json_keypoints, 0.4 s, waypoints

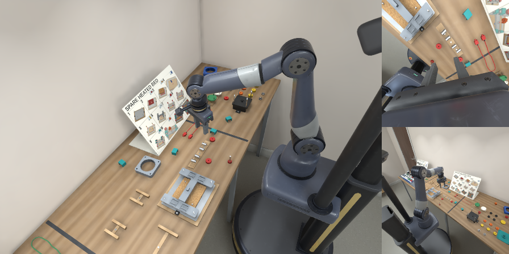R 466 131 1034, -2 -7 -100, 93 -37 0, 43. Base. Camera 110 768 1753, 39 -60 -70, -87 -49 -6
{"arm": {"points": [468.2, 138.7, 1153.7, 436.4, 142.5, 1033.8, 494.9, 119.0, 1034.1]}, "base": [0.0, 0.0, 0.000]}

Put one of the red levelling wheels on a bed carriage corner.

{"arm": {"points": [501.8, -5.3, 1152.6, 467.9, 1.4, 1033.4, 517.9, -37.1, 1033.7]}, "base": [0.0, -0.1, 0.000]}
